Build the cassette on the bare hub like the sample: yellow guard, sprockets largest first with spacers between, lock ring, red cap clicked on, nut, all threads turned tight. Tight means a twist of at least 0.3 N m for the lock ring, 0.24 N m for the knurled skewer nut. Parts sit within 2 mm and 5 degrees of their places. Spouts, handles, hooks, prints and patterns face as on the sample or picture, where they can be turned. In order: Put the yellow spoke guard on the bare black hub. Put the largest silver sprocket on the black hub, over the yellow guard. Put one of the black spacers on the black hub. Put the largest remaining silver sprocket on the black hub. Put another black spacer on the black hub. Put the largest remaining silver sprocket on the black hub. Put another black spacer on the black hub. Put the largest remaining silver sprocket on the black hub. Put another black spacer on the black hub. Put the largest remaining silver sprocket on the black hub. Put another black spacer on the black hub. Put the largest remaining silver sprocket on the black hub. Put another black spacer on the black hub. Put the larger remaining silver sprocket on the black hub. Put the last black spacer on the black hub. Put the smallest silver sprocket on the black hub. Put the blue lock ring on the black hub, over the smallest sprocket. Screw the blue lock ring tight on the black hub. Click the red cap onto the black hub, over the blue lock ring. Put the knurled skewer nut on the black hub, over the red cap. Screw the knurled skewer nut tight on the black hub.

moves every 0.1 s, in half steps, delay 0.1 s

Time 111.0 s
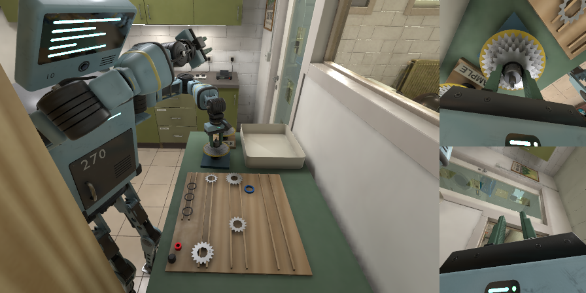C533 R488528465544498590451416522030e427543350 L497647477500600500413500451051e452586540

hold
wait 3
L500476500
L500448500
L502426500
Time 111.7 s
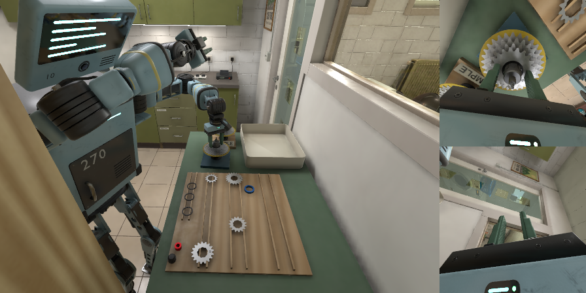C533 R489528465544498590451416522030e427543350 L497644477500600500413500451051e452585540

L506422494500502500522
L520432463500514500500
L536452430500526500535e569488444
L551476405500536500500e584488425
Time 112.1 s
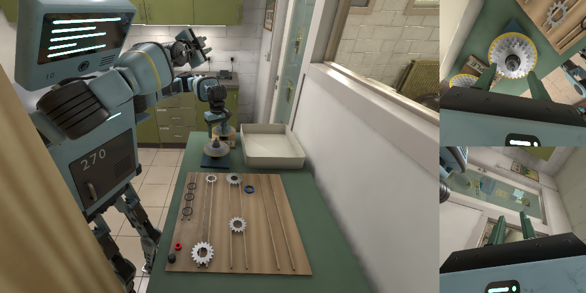C533 R488528465544498590451416522030e427543350 L498630474500600499411500455071e455584538

L560492393500540500500
L560502387502542500500
L558504391500542500500
L551528403500546500500
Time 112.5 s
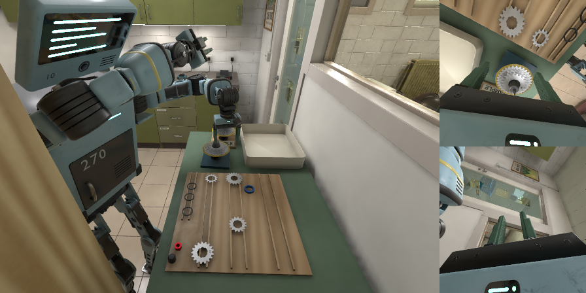C533 R489528465544498590451416522030e427543350 L510626452500600500402500482092e474582519

L542558420500550500500
L526588455498548498500
L509606485498542498500e503536490
L500604502500526498500e498534500
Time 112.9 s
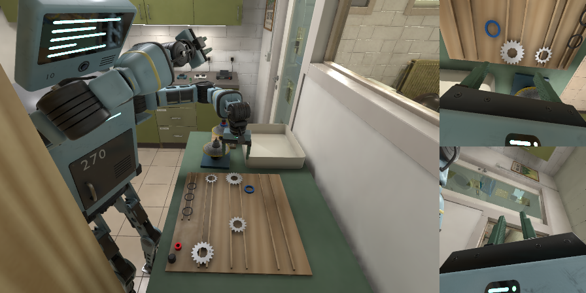C533 R489528465544498590451416522030e427543350 L519640435499600500402499520092e483588503

L498590504e498532500
L498570502498500500500
L498550500
L500524502
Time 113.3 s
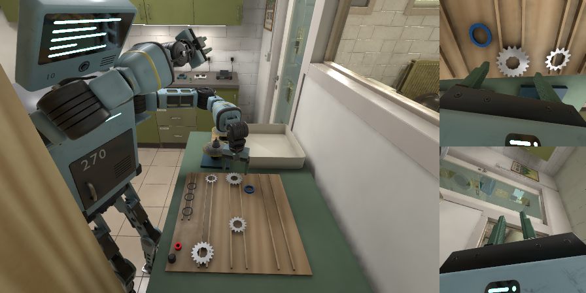C533 R489528465544498590451416522030e427543350 L519657435500600500404500528092e482593503

hold
hold
L500500500
L500504500
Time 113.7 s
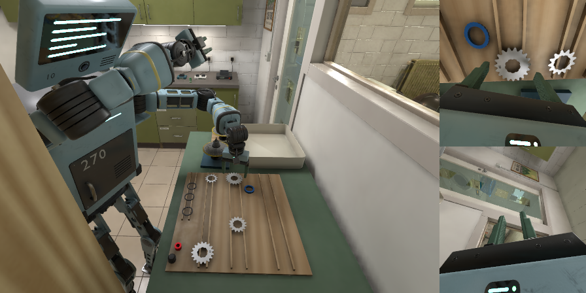C533 R488528465544498590451416522030e427543350 L519660436500600500404500528092e482595503

L500516500
L500530500
L500528500
L500520500
